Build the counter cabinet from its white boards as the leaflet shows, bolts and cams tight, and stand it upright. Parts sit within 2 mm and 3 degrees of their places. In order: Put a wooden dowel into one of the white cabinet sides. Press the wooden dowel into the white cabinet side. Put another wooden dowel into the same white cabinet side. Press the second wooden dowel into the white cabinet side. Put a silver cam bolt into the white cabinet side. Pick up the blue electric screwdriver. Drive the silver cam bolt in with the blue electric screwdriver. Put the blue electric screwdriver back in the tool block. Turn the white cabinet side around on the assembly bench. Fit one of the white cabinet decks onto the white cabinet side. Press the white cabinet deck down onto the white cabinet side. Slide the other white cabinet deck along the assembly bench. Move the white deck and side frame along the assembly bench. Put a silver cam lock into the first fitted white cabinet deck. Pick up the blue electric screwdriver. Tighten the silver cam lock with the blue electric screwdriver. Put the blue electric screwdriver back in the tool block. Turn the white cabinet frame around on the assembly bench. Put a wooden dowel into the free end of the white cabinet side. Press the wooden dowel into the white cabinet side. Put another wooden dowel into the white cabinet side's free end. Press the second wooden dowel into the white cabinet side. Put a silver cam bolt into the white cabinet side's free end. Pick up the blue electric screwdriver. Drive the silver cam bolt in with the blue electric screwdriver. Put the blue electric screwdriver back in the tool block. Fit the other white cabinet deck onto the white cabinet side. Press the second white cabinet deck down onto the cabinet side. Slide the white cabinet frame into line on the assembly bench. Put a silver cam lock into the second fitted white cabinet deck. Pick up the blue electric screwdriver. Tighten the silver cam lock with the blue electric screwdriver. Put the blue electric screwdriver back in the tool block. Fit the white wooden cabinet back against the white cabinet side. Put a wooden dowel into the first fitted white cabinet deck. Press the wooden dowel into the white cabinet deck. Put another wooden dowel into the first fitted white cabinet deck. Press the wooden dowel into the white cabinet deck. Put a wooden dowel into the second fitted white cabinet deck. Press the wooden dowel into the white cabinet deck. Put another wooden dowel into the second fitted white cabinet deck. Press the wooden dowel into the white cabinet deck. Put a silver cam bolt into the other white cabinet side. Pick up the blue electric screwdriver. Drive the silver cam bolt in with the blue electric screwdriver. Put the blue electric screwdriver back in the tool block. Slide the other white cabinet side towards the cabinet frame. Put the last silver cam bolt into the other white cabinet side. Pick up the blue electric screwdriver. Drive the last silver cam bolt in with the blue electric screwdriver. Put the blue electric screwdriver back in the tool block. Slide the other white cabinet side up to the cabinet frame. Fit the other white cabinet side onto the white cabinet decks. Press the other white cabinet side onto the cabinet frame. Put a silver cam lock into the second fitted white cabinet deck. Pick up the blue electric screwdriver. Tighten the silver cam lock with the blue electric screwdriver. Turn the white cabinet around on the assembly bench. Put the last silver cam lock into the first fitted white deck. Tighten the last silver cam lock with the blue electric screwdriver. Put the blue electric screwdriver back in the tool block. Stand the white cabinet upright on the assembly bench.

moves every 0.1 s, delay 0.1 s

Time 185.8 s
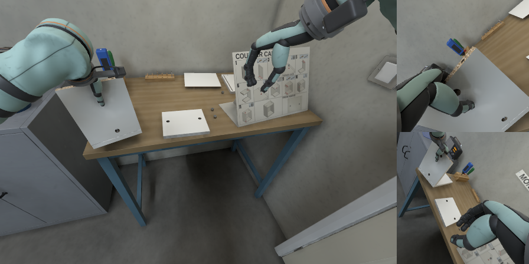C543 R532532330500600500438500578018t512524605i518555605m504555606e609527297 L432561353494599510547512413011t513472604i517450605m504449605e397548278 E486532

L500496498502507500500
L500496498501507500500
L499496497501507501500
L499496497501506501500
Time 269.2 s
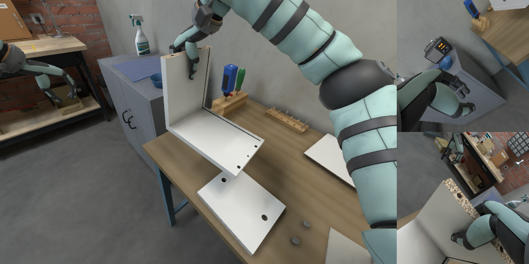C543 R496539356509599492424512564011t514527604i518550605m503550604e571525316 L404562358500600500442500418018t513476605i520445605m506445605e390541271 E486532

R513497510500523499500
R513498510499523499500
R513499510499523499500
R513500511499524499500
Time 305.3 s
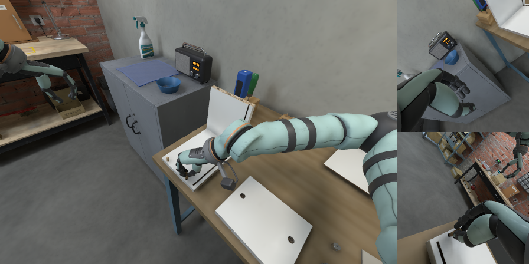C543 R497597317489599506405488527001t513532604i520546605m505546605e597547310 L404562358500600500442500418018t513476605i520445605m506445605e390541272 E486532

hold
hold
R499500499
R499501499
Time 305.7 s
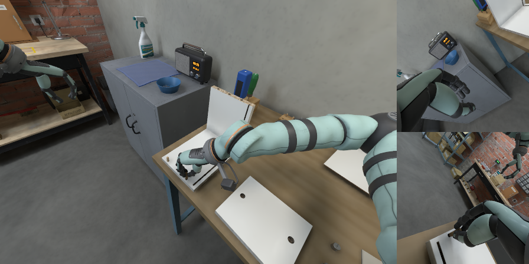C543 R497597317489599506405488527001t513532604i520546605m505546605e597548310 L404562358500600500442500418018t513476605i520445605m506445605e390541272 E486532

R500501499
R500501499
R500501499
R501501499
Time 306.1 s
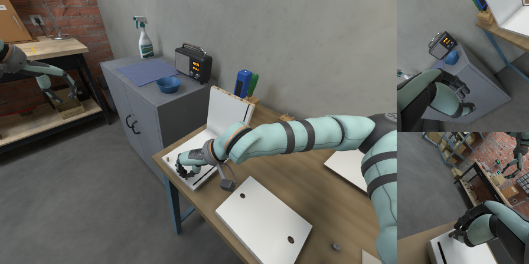C543 R496598318489599506405488527001t513532604i520546605m505546605e597548311 L404562358500600500442500418018t513476605i520445605m506445605e390541272 E486532

R501501499
R500501499t500502500i500499500m500499499
hold
hold
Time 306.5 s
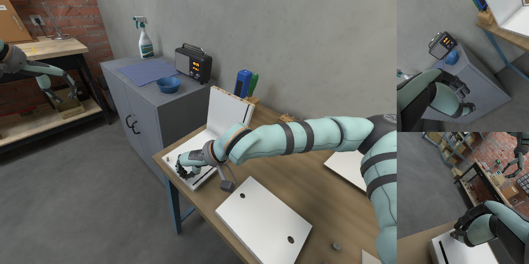C543 R496599318489599506405488527001t513532604i520546605m505546605e597549311 L404562358500600500442500418018t513476605i520445605m506445605e390541272 E486532

hold
hold
Rt500501500
Rt500499500i500501500m500501500
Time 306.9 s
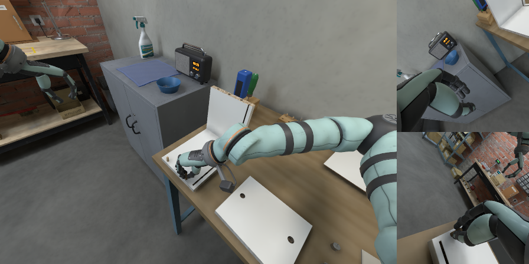C543 R496599318489599506405488527001t512532604i520546605m505546604e597549311 L404562358500600500442500418018t513476605i520445605m506445605e390541272 E486532

Rt500498500i500502500m500502500
Rt500498500i500503500m500503500
Rt500497500i500503500m500503500
Rt500495500i500506500m500505500
Rm500505501
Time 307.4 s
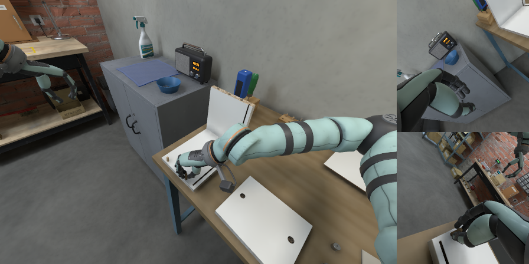C543 R496599318489599506405488527007t512529604i520549605m505549604e597549311 L404562358500600500442500418018t513476605i520445605m506445605e390541272 E486532

hold
hold
R501497499
R501493499
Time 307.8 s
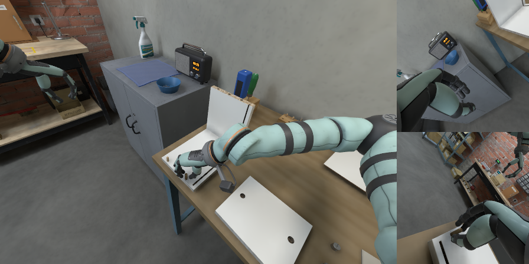C543 R496599318489599506405488527015t512526604i520553605m505553605e597549310 L404562358500600500442500418018t513476605i520445605m506445605e390541272 E486532

R500488499
R498487499
R496489500
R493493501
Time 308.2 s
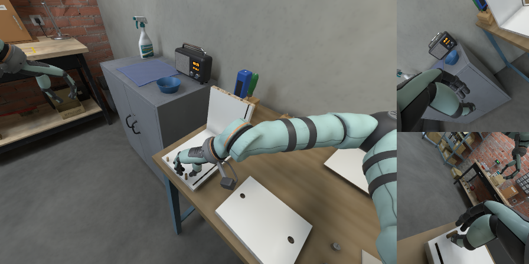C543 R496594318489599506405488527015t512526604i520553605m505553605e596546311 L404562358500600500442500418018t513476605i520445605m506445605e390541272 E486532

R491497502
R494499501
hold
hold
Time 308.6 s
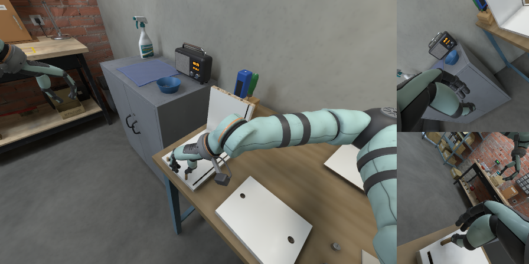C543 R493594319489599506405488527015t512526604i520553605m505553605e594546312 L404562358500600500442500418018t513476605i520445605m506445605e390541272 E486532

hold
hold
R500500500
R500501500
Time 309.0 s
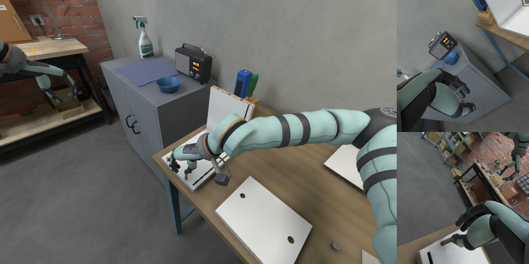C543 R493594319489599506405488527015t512526604i520553605m505553605e593546312 L404562358500600500442500418018t513476605i520445605m506445605e390541272 E486532

R500503499
R501505499
R501507499
R500509499
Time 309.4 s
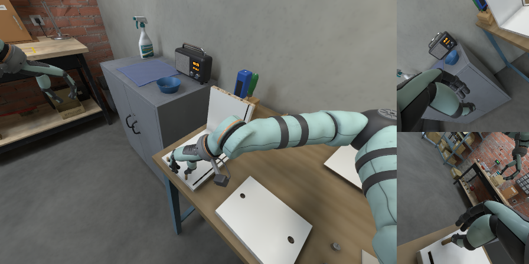C543 R493595319489599506405488527014t512526604i520553605m505553605e593548313 L404562358500600500442500418018t513476605i520445605m506445605e390541272 E486532

R500510499t501498501
R500511500
R500513500t502497501
R500514500
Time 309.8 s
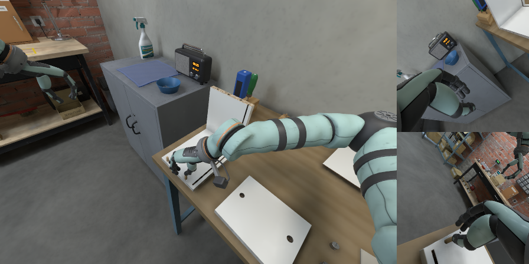C543 R493597319489599506405488527013t511527604i520553605m505553605e593549313 L404562359500600500442500418018t513476605i520445605m506445605e390542273 E486532

R499515501t503495502
hold
Rt504493503
Rt504492503
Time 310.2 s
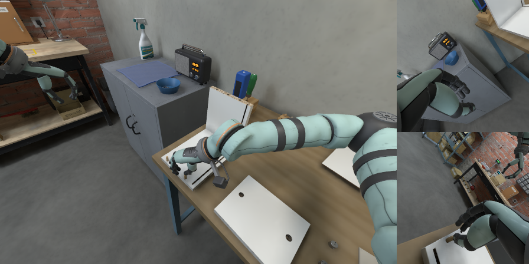C543 R493597320490599506404488527012t511529603i520553605m505553605e592549314 L404562359500600500442500418018t513476605i520445605m506445605e390542274 E486532

R498514501t505491503
Rt505491504
R498512501t505491504
R499504500t505490504
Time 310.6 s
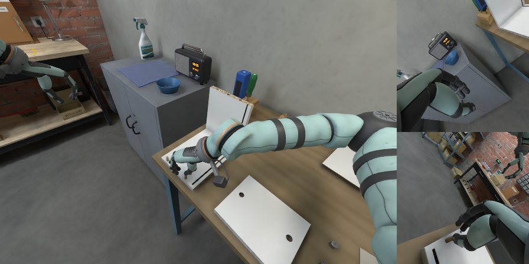C543 R493597320490599506404489527013t512528603i520553605m505553605e592549314 L404562359500600500442500418018t513476605i520445605m506445605e390542274 E486532

R499495500t505490503
R499486499t505490502
R501478498t501497500
R502483497t497504498
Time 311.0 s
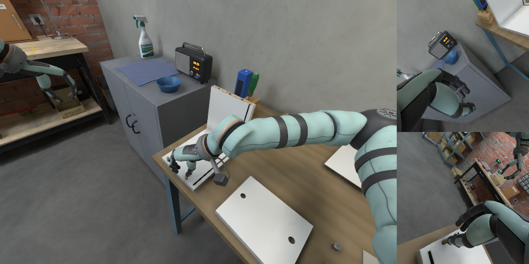C543 R493593319490599505404488527022t517519607i520553605m505553605e594545312 L404562358500600500442500418018t513476605i520445605m506445605e390541271 E486532

R501493497t496506498
Rt497505498
hold
hold
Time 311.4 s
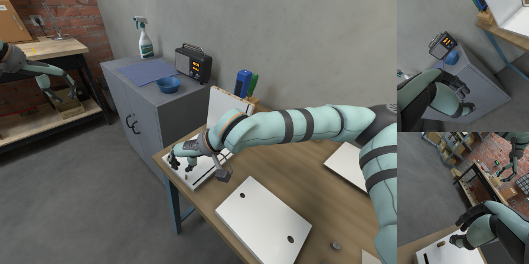C543 R493590319489599506405488527017t513524605i520553605m505553605e594544312 L404562358500600500442500418018t513476605i520445605m506445605e390541272 E486532

hold
B503502496
B510508484
B520515467
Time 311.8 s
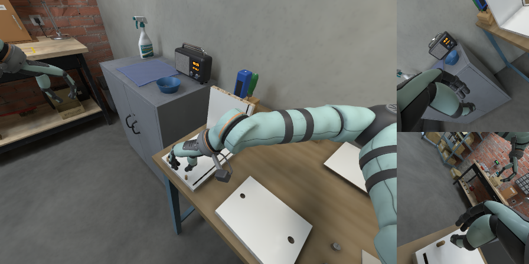C543 R493590319489599506405488527016t513525604i520553605m505553605e593544313 L404562358500600500442500418018t513476605i520445605m506445605e389541274 E486532

B530521451
B537526440
B541529435
B540528436
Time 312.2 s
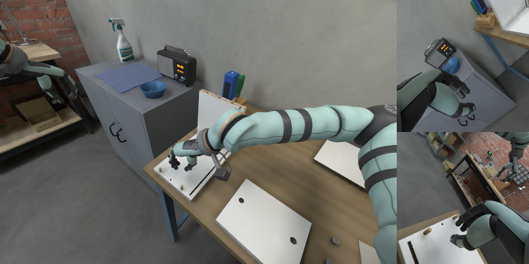C543 R493591319489599505405488527016t513525604i520553605m505553605e594545312 L404563359500600500442500418018t513476605i520445605m506445605e390542277 E486532

B536525441
B529521452
B520515467
B510507484
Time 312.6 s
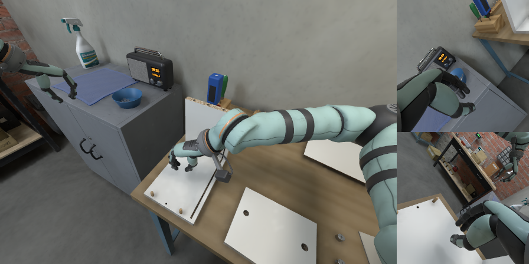C543 R493591318489599506405488527016t513525604i520553605m505553605e595544311 L404562358500600500442500418018t513476605i520445605m506445605e390541272 E486532

hold
hold
hold
hold
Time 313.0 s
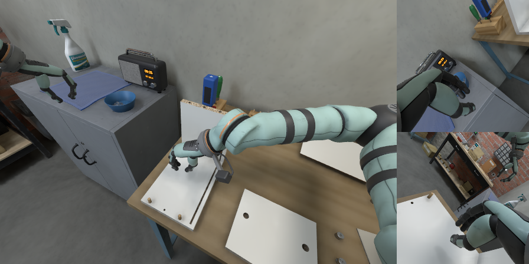C543 R493590318489599506405488527016t513525604i520553605m505553605e593544312 L404562358500600500442500418018t513476605i520445605m506445605e389541272 E486532

hold
hold
hold
hold
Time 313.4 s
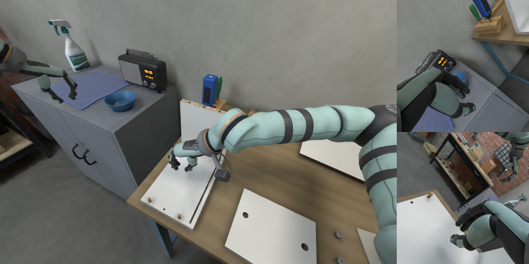C543 R493591319489599505405488527016t513525604i520553605m505553605e594544312 L404562358500600500442500418018t513476605i520445605m506445605e390541271 E486532

hold
hold
Rt500498501i500504501m500499499
Rt499489502i499515502m500490491
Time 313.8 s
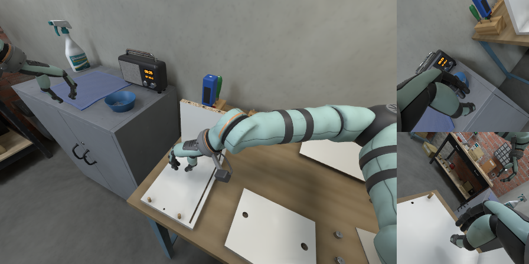C543 R493591319489599506405488527016t513525604i520553605m505553605e594544312 L404562358500600500442500418018t513476605i520445605m506445605e390541272 E486532

Rt500476501i498527501m499484476
Rt500469498i495530498m500484467
Rt500474497i495523497m500494469
Rt500484497i495512497m501498482
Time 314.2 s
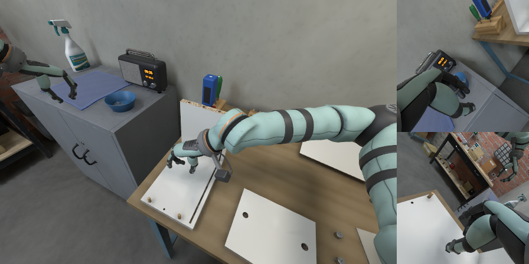C543 R493591319489599506405488527046t513500605i517582606m504536578e594544312 L404562358500600500442500418018t513476605i520445605m506445605e390541272 E486532

Rm501500492
Rm501500496
R500498499t500505501i499498500m500501497
R501487499500503500500t500512501i499493501
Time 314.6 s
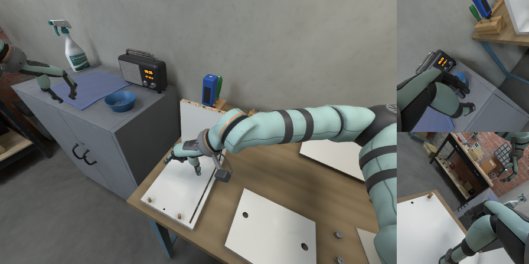C543 R493591319489599506405488527060t513490603i513589604m505536564e594544312 L404562358500600500442500418018t513476605i520445605m506445605e390541272 E486532

R503473500500506500500t500516501i500489501
R507458503500511500500t500513500i500486501
R512447506499516500500t500512500i500486500
R520444510499521501500t500513500i500487500
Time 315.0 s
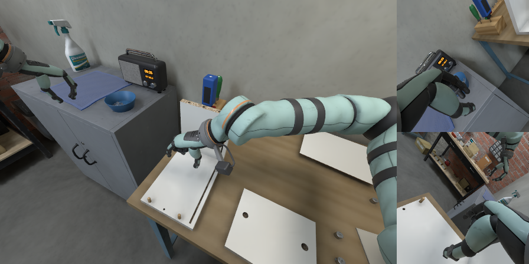C543 R495577320490599507409488539038t513505604i513576605m505537563e595533309 L404562358500600500442500418018t513476605i520445605m506445605e390541271 E486532

R526447514499524501500t500515500i500488500
R532453518498526500500t500512500i500488500
R537458521498528500500t500509500i500489500
R541464523498529500500t501504499i501492499m500500499
